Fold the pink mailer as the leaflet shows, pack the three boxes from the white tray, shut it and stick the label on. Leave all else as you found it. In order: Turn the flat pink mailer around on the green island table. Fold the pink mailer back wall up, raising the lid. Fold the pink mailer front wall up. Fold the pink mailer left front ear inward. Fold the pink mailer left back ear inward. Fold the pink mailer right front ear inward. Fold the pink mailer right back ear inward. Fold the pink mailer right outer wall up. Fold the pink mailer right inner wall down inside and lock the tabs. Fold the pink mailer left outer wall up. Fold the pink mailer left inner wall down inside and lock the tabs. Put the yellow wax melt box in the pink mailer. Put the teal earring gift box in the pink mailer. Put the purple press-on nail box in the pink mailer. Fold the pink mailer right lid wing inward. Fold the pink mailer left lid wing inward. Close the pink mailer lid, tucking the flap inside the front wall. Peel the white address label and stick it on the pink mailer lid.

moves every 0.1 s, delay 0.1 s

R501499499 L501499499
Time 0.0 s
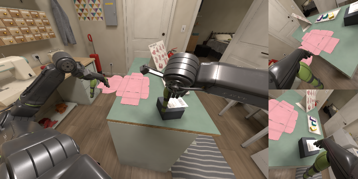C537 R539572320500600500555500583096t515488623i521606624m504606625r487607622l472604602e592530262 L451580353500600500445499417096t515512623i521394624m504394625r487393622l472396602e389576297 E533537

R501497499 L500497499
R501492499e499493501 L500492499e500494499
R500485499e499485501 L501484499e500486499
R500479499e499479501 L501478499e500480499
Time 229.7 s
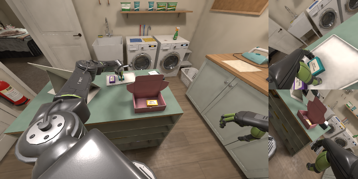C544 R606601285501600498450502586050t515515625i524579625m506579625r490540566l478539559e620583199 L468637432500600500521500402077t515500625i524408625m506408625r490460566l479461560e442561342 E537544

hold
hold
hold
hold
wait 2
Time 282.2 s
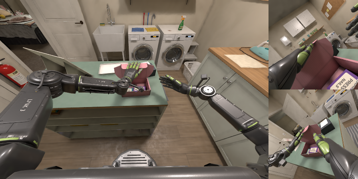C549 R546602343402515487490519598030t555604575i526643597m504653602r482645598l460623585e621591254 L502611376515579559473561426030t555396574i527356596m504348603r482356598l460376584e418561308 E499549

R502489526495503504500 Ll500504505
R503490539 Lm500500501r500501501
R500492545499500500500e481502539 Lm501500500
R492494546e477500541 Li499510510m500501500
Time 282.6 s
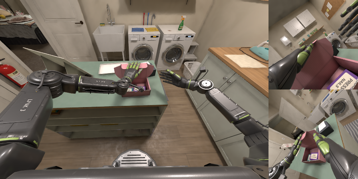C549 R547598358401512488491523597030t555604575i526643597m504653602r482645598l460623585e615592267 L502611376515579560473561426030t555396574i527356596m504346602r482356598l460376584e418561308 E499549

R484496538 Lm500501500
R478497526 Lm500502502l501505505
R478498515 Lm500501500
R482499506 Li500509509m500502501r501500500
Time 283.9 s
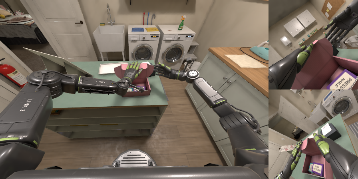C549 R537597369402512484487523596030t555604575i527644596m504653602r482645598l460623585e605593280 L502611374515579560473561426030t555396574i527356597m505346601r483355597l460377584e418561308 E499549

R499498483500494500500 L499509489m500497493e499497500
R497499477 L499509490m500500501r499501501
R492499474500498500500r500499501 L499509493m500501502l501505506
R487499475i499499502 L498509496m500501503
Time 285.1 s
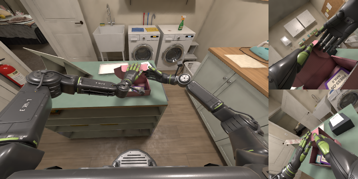C549 R518597360403512479482523596029t555604575i526643597m504652603r482645597l460623585e604594280 L502611371515579560473561426030t555396574i527356597m505346601r482355597l460377584e418560308 E499549

R493498508m501500501 Lm500501502r500502503
R496498504m501501500
Ri501500500m502502498 Lm500502502l501506506
Rm502504496 Lm500504504l501505506
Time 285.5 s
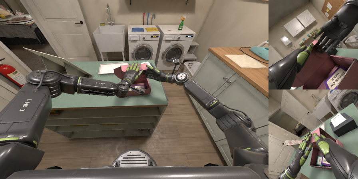C549 R517597362403512480483523596028t555604575i526644597m503650606r482645597l460623585e602594281 L502611371515579560473561426030t555396574i526357598m504346602r482355597l460377585e418560308 E499549

Ri502500500m502504495 Lr501502502
R500499498501498500500m503502497 Lm500502501l501506506
R504499493501497500500m503502497 Li501508508l502509509
R512499486501496500500m502504495 Li501507507r501502503
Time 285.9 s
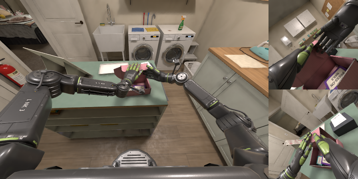C549 R519597359403512477481523595029t555604575i527644597m505651604r482645597l460623585e603594280 L502611371515579560473562426029t555396574i527357598m504347602r482355597l460377585e418560308 E499549

R525499480501496500500 Lm500502503l501506506
R536502478 Li500507507
R541503480501498499500m500501499 Lr501504504
R538505485503497498500i499500500m499499501 Lm500501501r501505505l500506506
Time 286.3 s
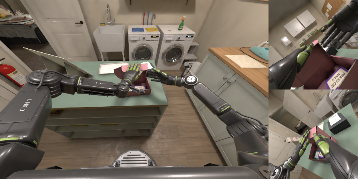C549 R532598351404513474478522595031t555604575i528644597m506655600r482645597l460623585e612594271 L502611371515579560473562426029t555396574i527358598m504347602r482355598l461377585e418560308 E499549

R529506491506496497500m499499502 Li500506506
R519508496508494496500m499499502 Lr501501501
R509508500511493494500m499499501 Lr501501501
R503508503513492493500 Li500505505
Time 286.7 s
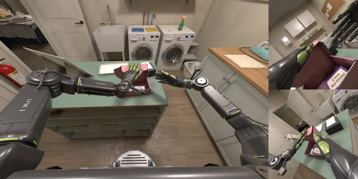C549 R542601349408522469471512595030t555604575i527644597m505654602r482645597l460623585e613594268 L502611371515578560473562426029t555396574i527358598m504347602r483355598l460377585e418560308 E499549

R501508504513492493500e494499511 Lm501501502
R502508504513492493500 Ll500506506
R502508503514492492500 Li499505505m501501502
R502507503514492492500 Lm500501501
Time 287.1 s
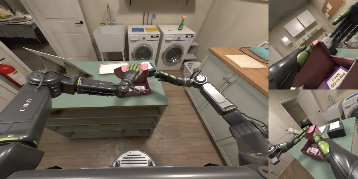C549 R544607350416541464459495591030t555604575i527644597m504653602r482645597l460623585e610594273 L502611371515579560473562426030t555396574i527357597m504346602r483355597l460377585e418560308 E499549

R503507503513492493500 Lm500502502
R502507503513492493500 Lm500503503r500502502
R502508502513492492500 Li500505505m501501501
R502508502513492492500 Lm501502502
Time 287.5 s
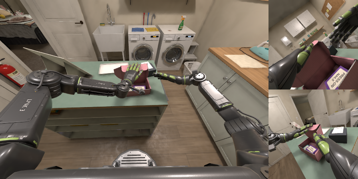C549 R545610351425555464448485584030t555604575i527644597m504653602r482645597l460623585e607593277 L502611371515579560473562426030t555396574i526357597m504346602r482355597l460377585e418560308 E499549

R502508502514492493500 Lr501502502
R502508502514492493500 L499508498l500507507
R502508502513492493500 L499505498i500505506
R502508502513492493500 L499500498495500500500r501503503
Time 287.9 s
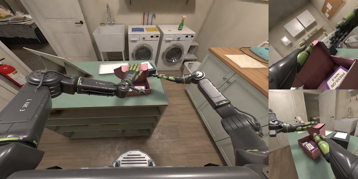C549 R547615353436570468436475573030t555604575i527644597m504653602r482645597l460623585e605593279 L502610371515579560473561426029t555396574i527357597m504347602r482355597l460377585e418560308 E499549

R502508502513492492500 L499492499496498500500i500504505
R502508502514492492500 L499483498497495500500r501502503l501506506
R502508501514492493500 L500476497497492499500m499499499r500498499e506484503
R502508500513492493500 L501474491496491499500i499503503r499498498l500499500e509481504
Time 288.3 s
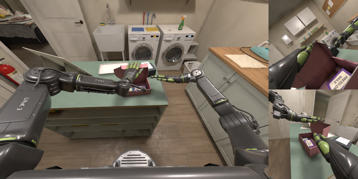C549 R549620354449583478423469556030t555604575i527644597m504653602r482645597l460623585e604593280 L502603369510581558480558421027t555396574i527361602m505348603r483356599l461384592e419556308 E499549

R502508500513492493500 L502477482495493499500i500498497r499498498l500495495
R502508499514492493500 L503484473493495500500i500496495l500494494
R502507500514492492500 L504488467491498499500i500495494r500499499
R502509501513492492500 L505496466489498499500e504493501
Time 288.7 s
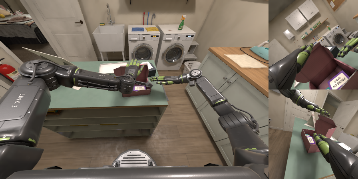C549 R551624355462592490414468540030t555604575i527644597m504653602r482645597l460623585e604593280 L504597357508587548486549414029t555396574i526358598m504347602r482355598l461377586e421550308 E499549

R501508501513492493500 L506504472488497500500e510494503
R501509501513492494500 L509510480487495500500
R501511500512493494500 L511516486486492500500
R500513499509495495500 L512521490485491501500
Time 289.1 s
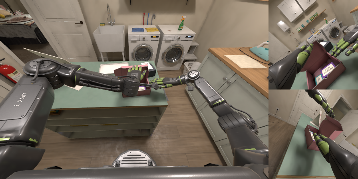C549 R552630356470595502408471525030t555604575i527644597m504653602r482645597l460623585e604594280 L507603349504594533493533406030t555396574i526357597m503346601r482355597l461377585e427551310 E499549

R499513499506497497500 L512520492486491501500m501501501
R497515499 L510518493487493501500m502502502
R497515499 L506513495490495501500
R498513499500500499500 L503508497494497501500m503503504
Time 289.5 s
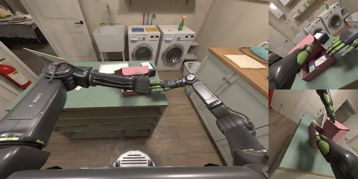C549 R552636356472596506406472521030t555604575i527644597m504653602r482646596l460623585e602596279 L511610346500599516503516401031t556396574i526357597m503344598r482355597l461377585e435555312 E499549

R498512499
R498513498 Lm503504505
R499513498 Lm502506507
R499512498i499497504m500498503r501494508 L498501501
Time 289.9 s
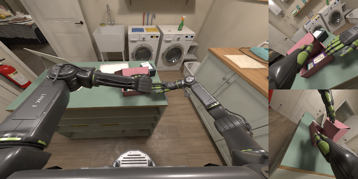C549 R551639357470595508407469520033t555604575i528647593m504657597r482650591l460623585e601598279 L512611346499599515505515401031t556396574i526357597m504345600r482355597l461377585e437556313 E499549

Ri499496505m500498503r501493509 Lm502506507
Rm500497505r501492511
Ri498497504m501495506r501490512
Ri497497503m501495507 Lm501505505
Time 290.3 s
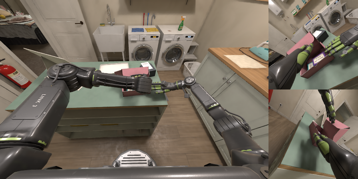C549 R551639357469595509408468520033t555604575i528644596m504658596r482650590l460623585e601598279 L512611346499599515505515401030t556396574i526357597m505347602r482355597l461377585e436556312 E499549

Rm501494508r502488513 Lt502501501i500501502m499500500
R499509498i497498501m500492510 Lt517516510i500508509m499505505r500505505l500501501
Ri496498502m500491511r501490512 Lt522544528i499519518m500519514r502541523l501515511
Ri496498503m500491510 Lt503574543i498529522m501529520r505588510l509557516
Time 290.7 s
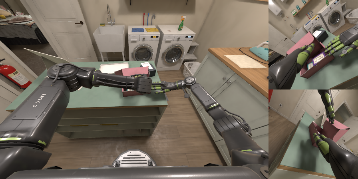C549 R551639357468594509408467520031t555604575i528643597m504657598r482649592l460623585e601598279 L512612346499599515504515401038t570410584i526364606m505351606r483365606l461380589e436556313 E499549

Ri496497503m500491510r501490512 Lt462591542i498528518m501539519r507596467l517579489
Ri496498502m500491510r502488514 Lt441577523m501527510r506563447l515565463
Ri496499501m500492509r502487514 Lt452546506i499510504m500519504l513529462
R500510497496500494500i495498502m500491509r502485515 Lt475522497l505504479
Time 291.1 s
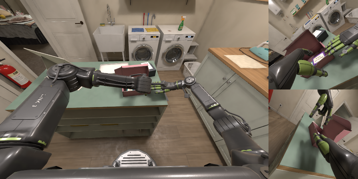C549 R551639357468594510408467520030t555604575i528642598m504655600r482648594l460623585e601598279 L512612346499599514504514401096t521507624i524393624m506392625r490460568l478461565e436556312 E499549

Ri495499502r502485515 Lt491508498i500502501r500500496l501501494
Ri496500501m500491509r502485515 Lt495503499l501499496
Ri496500500r503485515 Lt498501499l501499498
Rm500492508r503484516 L500501500t499500500
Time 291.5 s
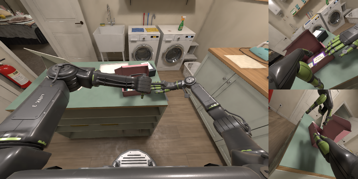C549 R551638358468594510408466519029t555604575i527642600m504653602r482647595l460623585e601598279 L512612346499599514504514401096t515512623i524394624m506394625r490460566l479461560e436556312 E499549

Ri496500499 L501506502499501500500e502501500
Ri496501498r503483516e502498504 L502513504497501500500e503504500
Ri496502497m500492508r503483516 L504522506495502499500e504511500
Ri496502498r503482517 L505527506495502499500e506514500
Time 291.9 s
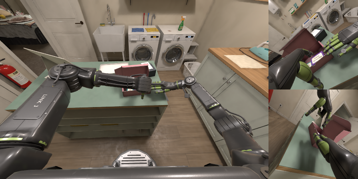C549 R551637358468594510408466519028t555604575i527641598m504652602r482647595l460623585e602597279 L513617348500600510502510400096t515512623i524394624m506394625r490460566l479461560e438558313 E499549

Ri496501499 L504524506496502500500
Rr504481517 L502522504497502500500
Ri496502497r504481518 L501516502
L500512501
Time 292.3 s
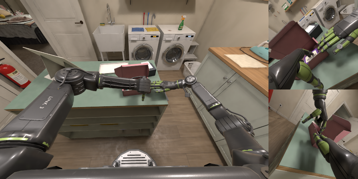C549 R551637357468594510408466519028t555604575i526641599m504652603r482646595l460623585e602597279 L515626349500600505500505400096t515512623i524394624m506394625r490460566l479461560e440562312 E499549

Ri496504496r504480518 L499506501
L499504501500499500500
Rm500493508 L499503504499497500500
Ri499500500r504480518 L500503506499495500500
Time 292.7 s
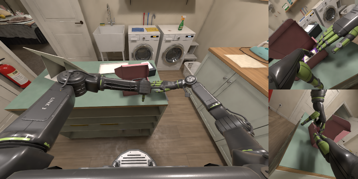C549 R551636358468594510408466520030t555604575i523646594m505652604r482646596l460623585e602597280 L515627351500600507502507400096t515512623i524394624m506395625r490460566l479461560e441563312 E499549

Ri502499502m500494507r504480518 L500503508498494500500m501499501
Ri503498502m500495506r504479518 L500503508498495500500
Ri503498502 L499503506498496500500m501498501
Rm499495505 L499504504499497500500
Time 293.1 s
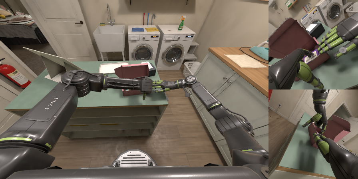C549 R551636358467594510408466520030t555604575i526644596m505653603r483645597l460623585e602597280 L516627354499600507509507401096t515512623i524394624m507395625r490460566l479461560e444564312 E499549

Ri502499501
Ri501499501m499497504 L498503501498499499500m500498501
Rm499495505
Rm499496504 L498503500m499500501
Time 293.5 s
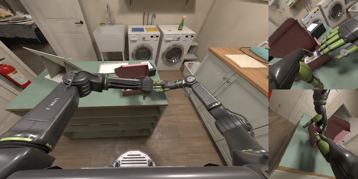C549 R551636358467594510408466520029t555604575i527644596m505652603r483645597l460623585e602597280 L516627354500600507511507401096t515512623i524394624m507391625r490460566l479461560e444564312 E499549

Ri500499501m498494506
Ri500499502m498496504 Lm499503501
L498501500
Rm498497503 L498497500m499504501
Ri500500499r503479518 L498490500
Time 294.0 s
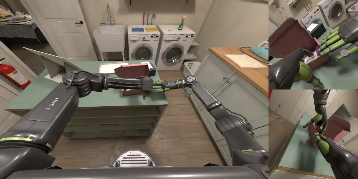C549 R551636358467594510408466520029t555604575i527644597m505652603r483645597l460623585e602597279 L516626354500600506511506401096t515512623i524394624m506392626r490460566l479461560e444564312 E499549

Ri500499501m498497503 L498480499499500500500m499503500e497487501
Ri499500500m498497503 L494473499m500500499e495481502
Ri499498502 L486472499
R500512496m498498502 L474475500
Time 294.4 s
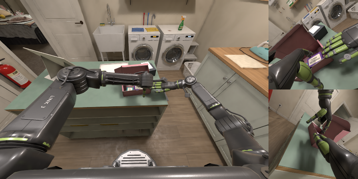C549 R551637358467594510408466520030t555604575i527644596m504652603r482646597l460623585e602597279 L512615354499600506511506401096t515512623i524394624m506394625r490460566l479461560e440558313 E499549

R500509496r503478519 L463476500
R500504496 L458482499500503500500
R501497496r503478518 L460490497501506499500
R502488495496500494500 L466496495502510499500e459494488
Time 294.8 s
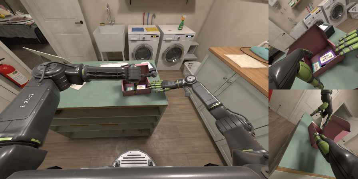C549 R551635357469595509408468520028t555604575i527642598m503651605r483642601l460623585e603596279 L497610353500600506506506400096t515512623i524394624m506394625r490460566l479461560e423554309 E499549

R503479494497501495500i500501499m501502498r503481515 L473501493503514499500
R501471494500502497500r502485510 L478504492504516499500
R492464496504505499500r500496502 L480506491503517499500
R482460499507508500500m501501499r498515489 L479506492503517498500
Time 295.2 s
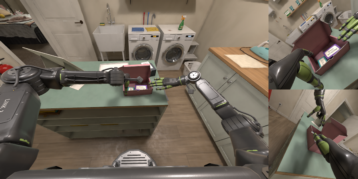C549 R549621355472595514408470524029t555604575i527643597m504653603r485624614l460623585e607593276 L486612350505599511480512403096t515512623i524394624m506394625r490460566l479461560e406554302 E499549

R474461502509509501500r497520484 L478506492504517498500
R469462505511510501500r498517486 L478507492504517498500
R468464505512511502500r499508492 L479507492504517498500
R472470504510509502500 L480506492503517498500
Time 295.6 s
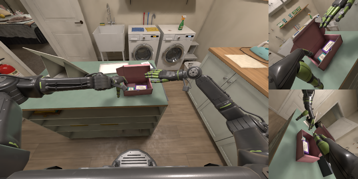C549 R538608358474592531412464532030t555604575i527643597m504653602r483644598l460623585e609591276 L478615348510598514459517410096t515512623i524394624m506394625r490460566l479461560e392556292 E499549

R480478502507506502500e498496506 L480506492503517499500e477494478
R488486501505504501500 L480506492504518499500e480492479
R495494500 L480506492504518498500e483490481
L480506492503517498500
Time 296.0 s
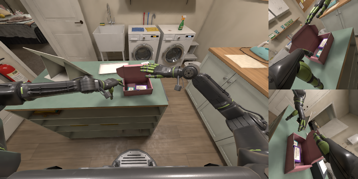C549 R532601360475589539415461535029t555604575i527643597m504653602r483645598l460623585e609590278 L470618345516597516437523426096t515512623i524394624m506394625r490460566l479461560e383553283 E499549

L482505492503516498500
R501499499 L485505493503514498500e497477495
R501499499 L489503495502511499500e503478501
L493501499502506500500e506481504
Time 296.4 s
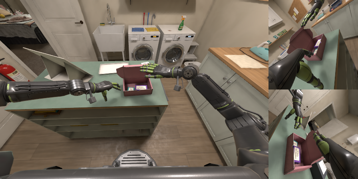C549 R533601360475589539415461535029t555604575i527643597m504653602r483645598l460623585e609590278 L463621342522596515424527441096t515512623i524394624m506394625r490460566l479461560e381545280 E499549

L497500500502502500500e504491503
Le501498501
hold
hold
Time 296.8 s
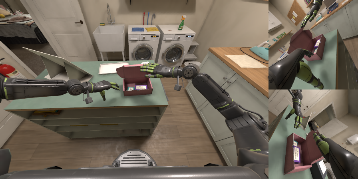C549 R533601360475589539415461535029t555604575i527643597m504653602r483645598l460623585e609590278 L462620342523596517423528443096t515512623i524394624m506394625r490460566l479461560e382542280 E499549

hold
hold
hold
R501499499
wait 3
Lt509495502i500496498m500498500
Lt540470500i501488494m500488498r500503508l500501503
Lt559440485i502472483m500473493r498485541l498497521
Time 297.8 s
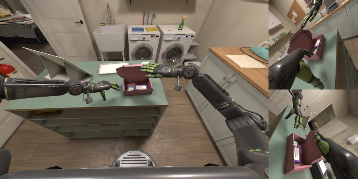C549 R533601360475589539415461535029t555604575i527643597m504653602r483645598l460623585e609590278 L462620342523596517423528443096t520510624i524394624m506393625r490460566l479461560e382542280 E499549

Lt549415465i503464474m499466486r494438553l490472542
Lt508412452i502471476m499470483r493402528l483427530
Lt483438463i501487486m499483488r494409492l483423507
Lm499490491l488447487
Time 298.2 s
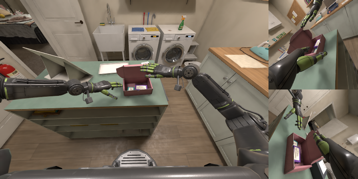C549 R533601360475589539415461535029t555604575i527643597m504653602r483645598l460623585e609590278 L462620342522596517423528443044t575416586i527359600m505355610r484387619l467415605e382542280 E499549

Lt489490494i500498497m499493494l498481487
Lt494496499r500495495l499493494
Rt506497502i500498503 Ll499495495
Rt521476515i499490512m500492508r500486512l500497503 Lm500499498
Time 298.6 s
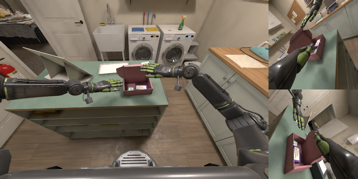C549 R533601360475589539415461535030t555604575i527643597m504653602r483645598l460623585e609590278 L462620342523596517423528443029t557397575i526360601m504346602r482356598l460379587e382542280 E499549

Rt520446533i498475521m501480516r503443523l504471518 Lt501500500m500498498
Rt493419545i497467523m502463520r506405498l513431509 Lt501500500
Rt448408536m502463515r507413457l517422479
Rt442433519i499485508m501476508l512447461 Lt499499500
